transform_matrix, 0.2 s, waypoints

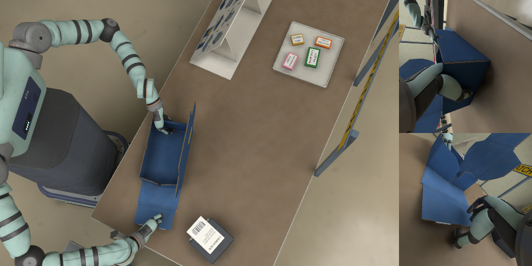R 552 -264 788, 17 24 -96, 55 79 29, 28, tips 16 11 90, 13 67 92, 5 36 62. L 531 115 807, 57 9 -82, -7 100 6, 5, tips 10 -31 103, 17 -48 104, 4 -49 104. Base. Camera 838 -368 2422, -11 28 -95, 98 19 -6
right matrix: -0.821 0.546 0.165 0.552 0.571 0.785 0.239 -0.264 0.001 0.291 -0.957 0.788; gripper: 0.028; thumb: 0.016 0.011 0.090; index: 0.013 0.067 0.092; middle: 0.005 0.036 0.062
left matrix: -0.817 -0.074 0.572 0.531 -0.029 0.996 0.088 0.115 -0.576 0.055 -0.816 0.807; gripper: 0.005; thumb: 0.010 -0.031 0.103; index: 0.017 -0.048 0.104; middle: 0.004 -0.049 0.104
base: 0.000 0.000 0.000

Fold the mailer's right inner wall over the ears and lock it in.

right matrix: -0.820 0.548 0.165 0.553 0.572 0.785 0.239 -0.265 0.002 0.290 -0.957 0.788; gripper: 0.029; thumb: 0.014 0.010 0.090
left matrix: -0.818 -0.067 0.572 0.532 -0.023 0.996 0.085 0.115 -0.575 0.056 -0.816 0.800; gripper: 0.000; thumb: 0.015 -0.049 0.096; index: 0.017 -0.040 0.101; middle: 0.004 -0.047 0.103
